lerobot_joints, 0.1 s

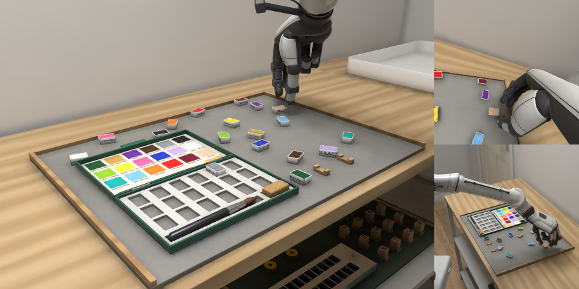R joints -14 14 100 -33 36 28, 702 134 56, 2 0 -100, 99 -11 2, 30, tips 21 41 177, 34 92 178, 9 92 178, -14 57 94, -31 55 84. Torso joints 324. Base. Camera -175 458 339, 90 -17 -41, -19 -98 -1
{"j1.pos": -14.1, "j2.pos": 14.4, "j3.pos": 99.8, "j4.pos": -33.2, "j5.pos": 36.5, "j6.pos": 27.7, "grip.pos": 22, "thumb_x.pos": 20.8, "thumb_y.pos": 41.1, "thumb_z.pos": 176.6, "index_x.pos": 34.0, "index_y.pos": 92.2, "index_z.pos": 177.7, "middle_x.pos": 9.1, "middle_y.pos": 92.2, "middle_z.pos": 178.1, "ring_x.pos": -14.0, "ring_y.pos": 57.2, "ring_z.pos": 93.6, "little_x.pos": -30.5, "little_y.pos": 55.4, "little_z.pos": 84.4, "t1.pos": 323.7, "forward.pos": 0.0, "left.pos": 0.0, "turn_left.pos": 0.0}

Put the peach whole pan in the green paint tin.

{"j1.pos": -14.2, "j2.pos": 14.6, "j3.pos": 100.0, "j4.pos": -33.7, "j5.pos": 36.1, "j6.pos": 28.2, "grip.pos": 22, "thumb_x.pos": 20.9, "thumb_y.pos": 41.1, "thumb_z.pos": 176.6, "index_x.pos": 34.0, "index_y.pos": 92.3, "index_z.pos": 177.7, "middle_x.pos": 9.1, "middle_y.pos": 92.2, "middle_z.pos": 178.1, "ring_x.pos": -14.0, "ring_y.pos": 57.2, "ring_z.pos": 93.7, "little_x.pos": -30.2, "little_y.pos": 55.5, "little_z.pos": 84.4, "t1.pos": 323.6, "forward.pos": 0.0, "left.pos": 0.0, "turn_left.pos": 0.0}
